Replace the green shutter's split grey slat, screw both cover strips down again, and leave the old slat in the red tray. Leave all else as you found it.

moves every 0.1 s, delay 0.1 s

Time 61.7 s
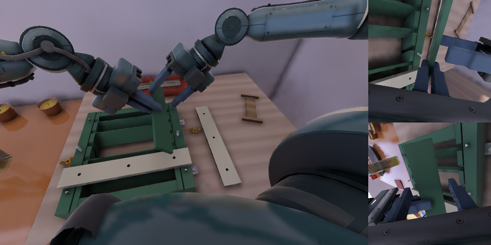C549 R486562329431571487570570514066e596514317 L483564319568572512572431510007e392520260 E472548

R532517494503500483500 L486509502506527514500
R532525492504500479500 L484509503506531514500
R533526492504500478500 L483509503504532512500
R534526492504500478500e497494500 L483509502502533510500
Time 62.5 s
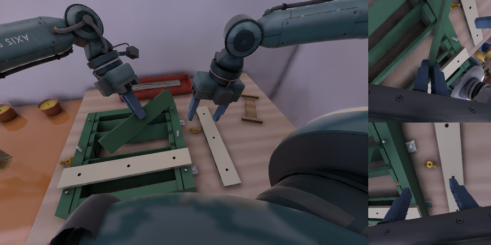C549 R515578324480598496596520519069e598510314 L469572321536589473564455438007e408523273 E472548

R519514496502500488500 L484507502494533501500
R510507497501500493500 L485508500493530499500
L488508498492525498500e527504510
R500500500 L493509496493515498500e518501506
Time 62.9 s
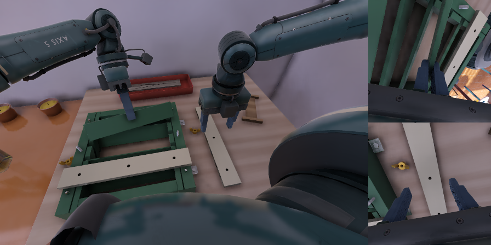C549 R523584321499600500598501519069e595507315 L462575322517586453529450419007e421527280 E472548

L498507496495506499500e509502503
L500504497e503503502
hold
hold
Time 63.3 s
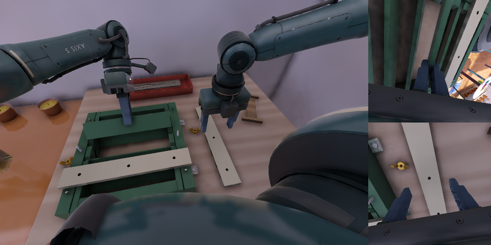C549 R524584322500600500598500520069e595507315 L461577320511582444516443420007e426528282 E472548

L500500500
hold
L501501499500499498500
L501503498500498497500
L501505496500498497500
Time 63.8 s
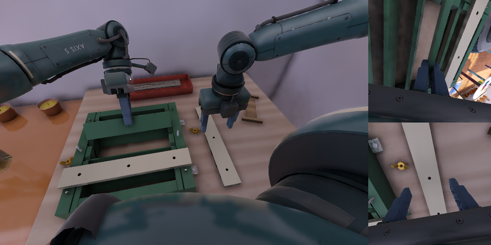C549 R524584322500600500598500520069e595507315 L461578320513582444516443420007e424528281 E472548

L501507495
L500507495
L498506496500500501500
L499506496500501502500
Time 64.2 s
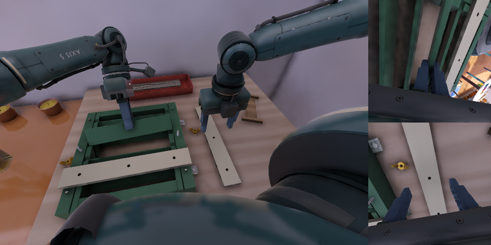C549 R524584322500600500598500520069e595507315 L461580318515582444516442420007e422529281 E472548

L501507495500502503500
L502511493500502503500
L503515491
L503517489
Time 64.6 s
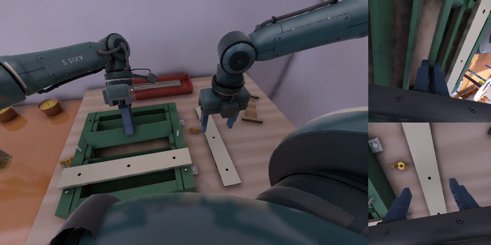C549 R524584322500600500598500520069e595507315 L462584315511582444516443420007e421530280 E472548

L502516489
L501512492
L501507496499500500517
L501503498
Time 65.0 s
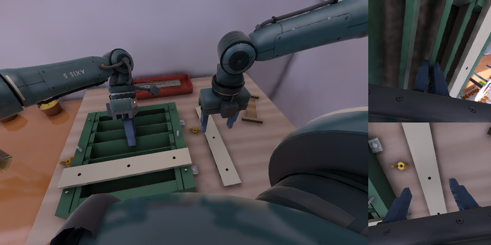C549 R524584322500600500598500520069e595507315 L463590311511582444516443420007e417533279 E472548

L501501499500500500500
L500500500
L500499501
L499495504
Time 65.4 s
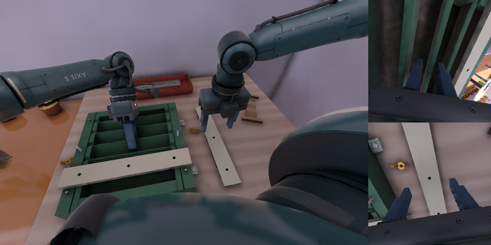C549 R524584322500600500598500520069e595507315 L463591311511582443516442420024e417533279 E472548

L499489507
L498482509501500500500
L498478507504500501500e501481499
L501478495510500502500e485474491
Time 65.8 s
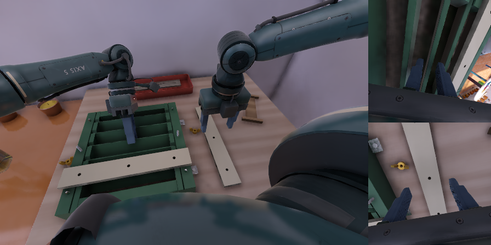C549 R524584322500600500598500520069e595507315 L462587313511582444516443419024e419531280 E472548

L504479481516500503540
L505480472520500504540
L505482469522499504540
L506486468523499504540
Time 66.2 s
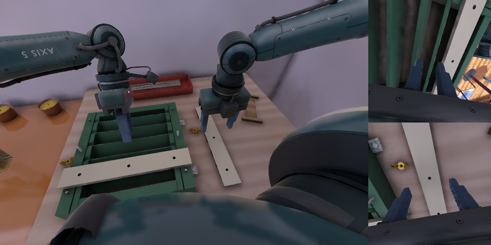C549 R524584322500600500598500520069e595507315 L463577307507593463518463409024e409519273 E472548

L506490468521500504540
L505494473517500503540
L503496481512500502537
L501498490506500501500
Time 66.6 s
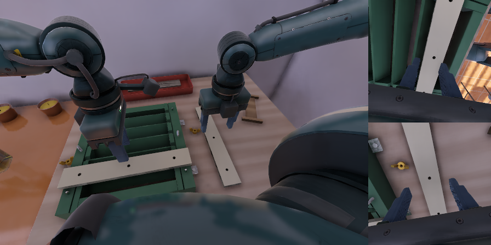C549 R524584322500600500598500520069e595507315 L466573294501600495520495402040e400507262 E472548

hold
hold
hold
hold
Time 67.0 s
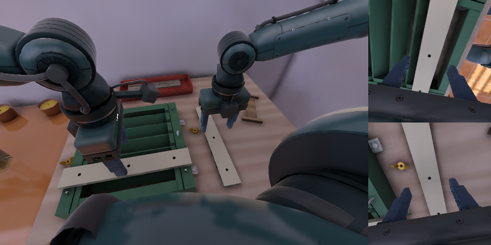C549 R524584322500600500598500520069e595507315 L466572292500600500520500402068e399505260 E472548

hold
R500506500500500500497 L501506500
R500513499 L501512501
R500519499 L500518501500501500500
R500522500 L500521500
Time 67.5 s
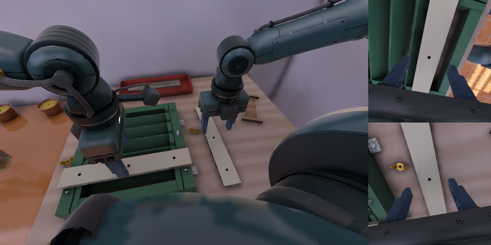C549 R524588321500600500598500520066e594507317 L466575292500600500520500402068e399508262 E472548

R499520500 L500519500e501506504
R500516500 L500515500e502504503
R500511500 L500510500
R500507500500500500460 L500507500500500500460
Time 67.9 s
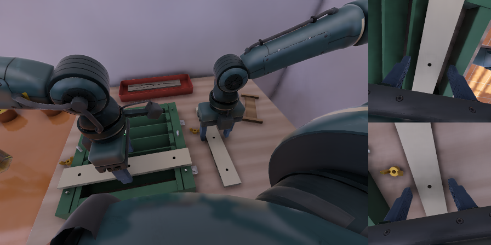C549 R524596321500600500598500520066e592509319 L467583292500600500519500402068e400510263 E472548

R500503500500499500460 L500503500500500500460
R500501500500500500460 L500501500500500500460
R500500500500500500460 L500500500500500500460
R500500500500500500490 L500500500500500500460
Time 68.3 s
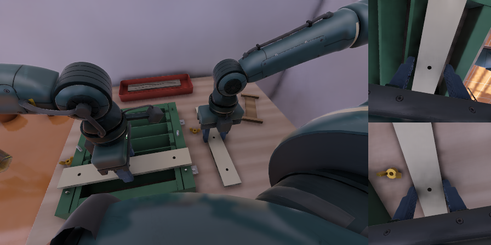C549 R523597321500600500598500520045e591509320 L467584292500600500519500402046e400511263 E472548

R500500500500500500490 L500500500500500500490
R500499500500500500490 L500499500500500500490
R500494500 L500493500500500500490
R500487500 L499485501500498500500
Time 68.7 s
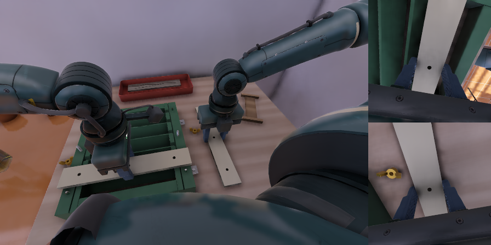C549 R524597321500600500598500520045e591509320 L467584292500600500519500402045e400510263 E472548

R500479500 L494482502500492500500
R500474500 L487483504500484500500
R500471499 L479490507500474500500
R499472499 L474496509500467500500
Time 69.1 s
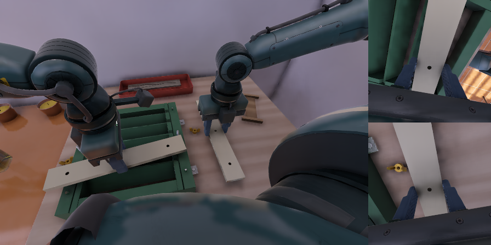C549 R523586321500600500598500520045e594506316 L461577294500600500542500409045e396507259 E472548

R496475499e500493496 L472500509500464500500e488495485
R490479499e493490500 L472500510500464500500e489495485
R479487497e478482507 L472499510500464500500e490497486
R468494494e464477512 L471499509500464500500e491498486
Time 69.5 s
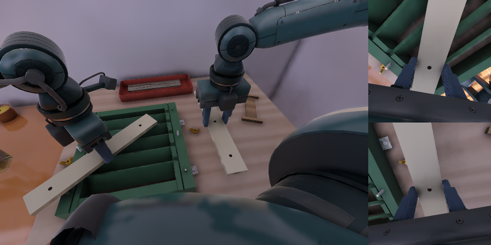C549 R520577321500600500598500520045e593503315 L450577297500600500579500439045e392506253 E472548

R462498493e457478514 L471500509500464500500e492497487
R461500492e456482512 L472500510500464501500
R462501492e459490512 L473500510500465501500
R466502493e466501514 L474501508500468500500
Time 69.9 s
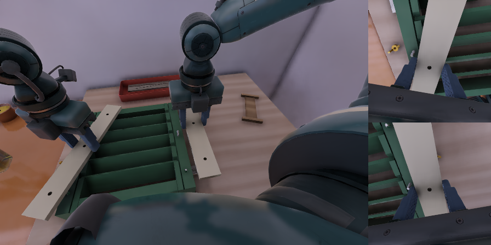C549 R504576318501600500598499520045e576494320 L438577301500600500599500490045e389505248 E472548

R477503495e477505511 L482502506500477500500
R488504498 L490503504500487500500
L497503501500495501500
hold
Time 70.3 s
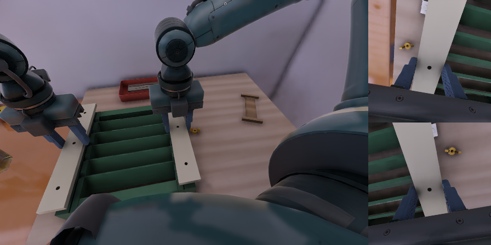C549 R495578316500600500598500520045e564494324 L431578303500600500598500520045e387505245 E472548

hold
hold
R500502500 L500501501500500499500
R500505499 L500503501
R500507499 L500506501
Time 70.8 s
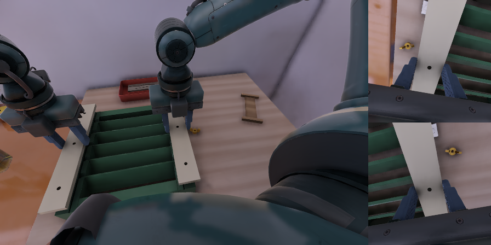C549 R496578316500600500598500520045e564494324 L431578303500600500598500520045e387505246 E472548

R500507500 L500507500
R500507500 L500507500
R500507500 L500507500
R500507500 L500507500
